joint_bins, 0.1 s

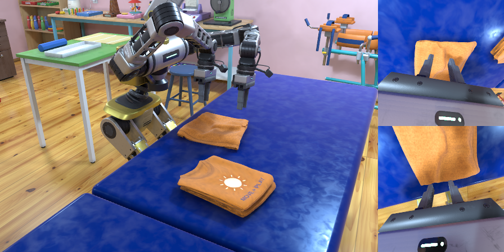R joints 131 9 -113 120 -58 71 89, 284 -32 114, 1 -17 -98, 7 -98 18, 36. L joints 101 16 -93 88 103 -80 -104, 447 -21 114, 1 -18 -98, 7 -98 18, 37. Torso joints 230. Base. Camera 924 -1173 615, -48 77 -43, 85 52 -1

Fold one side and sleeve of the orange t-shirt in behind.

128 138 125 134 125 127 125 84 128 119 128 120 127 126 129 85 128 128 128 128
